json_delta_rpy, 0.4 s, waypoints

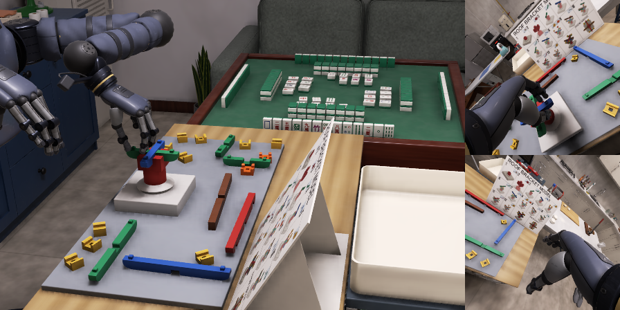R 424 -334 329, 0 0 -100, 100 0 0, 96, tips 15 -12 123, 21 106 124, 4 106 125, -13 107 122, -28 104 102. L 446 29 168, 9 -1 -100, -100 4 -9, 25, tips 15 -27 125, 24 -67 126, 6 -66 125, -10 -41 63, -21 -39 58. Camera 1033 -1199 743, -26 87 -41, 96 28 -2

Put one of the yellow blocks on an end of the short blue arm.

{"right": {"position": {"x": -0.2, "y": 0.2, "z": 0.3}}, "left": {"position": {"x": -23.3, "y": -144.0, "z": -62.4}, "rotation": {"roll": 0.5, "pitch": 2.1, "yaw": -9.2}, "thumb": {"thumb_x": 0.0, "thumb_y": -0.1, "thumb_z": 0.0}, "index": {"index_x": 0.0, "index_y": -0.1, "index_z": 0.0}, "middle": {"middle_x": 0.0, "middle_y": -0.1, "middle_z": 0.0}, "ring": {"ring_x": 0.0, "ring_y": 0.9, "ring_z": 2.3}, "little": {"little_x": 0.2, "little_y": 0.0, "little_z": 1.0}}}
